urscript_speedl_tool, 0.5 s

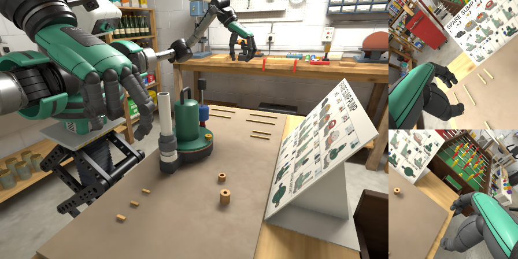R -113 130 291, 0 100 0, 94 0 -34, 62, tips 15 8 125, 23 85 126, 7 86 126, -10 40 66, -21 39 60. L 183 130 923, -1 100 0, -86 -1 52, 42, tips 15 -18 124, 23 -76 126, 6 -75 125, -10 -40 66, -21 -39 59. Base. Camera 1254, -1 43 90, 100 3 0

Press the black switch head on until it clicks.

speedl(in_tool([0.000, 0.000, 0.000, 0.00, 0.00, 0.00]), a=5) # right
rq_move(89) # right
set_thumb([0.000, 0.000, 0.000]) # right
set_index([0.000, 0.000, 0.000]) # right
set_middle([0.000, 0.000, 0.000]) # right
set_ring([0.000, 0.000, 0.000]) # right
set_little([0.000, 0.000, 0.000]) # right
speedl(in_tool([-0.006, -0.002, 0.000, 0.00, 0.01, -0.02]), a=5) # left
rq_move(144) # left
set_thumb([0.000, 0.000, 0.000]) # left
set_index([0.000, 0.000, 0.000]) # left
set_middle([0.000, 0.000, 0.000]) # left
set_ring([0.000, 0.000, 0.000]) # left
set_little([0.000, 0.000, 0.000]) # left
set_base([0.000, 0.000, 0.000])
